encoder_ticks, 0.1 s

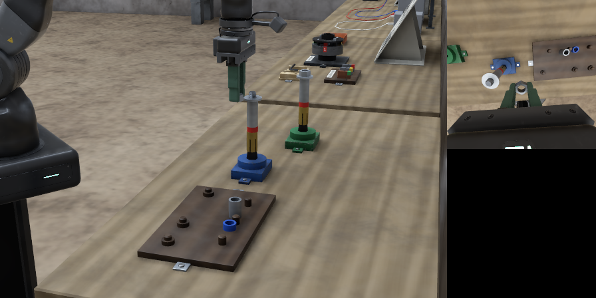R joints -54 35 79 0 65 -163, 415 380 201, 0 0 -100, 60 -80 1, 23. Torso joints 501. Camera 1432 -344 538, -78 53 -34, 56 83 -1
1431,2451,2951,2044,2790,198,23,501

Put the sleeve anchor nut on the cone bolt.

1388,2462,2903,2050,2828,176,0,501
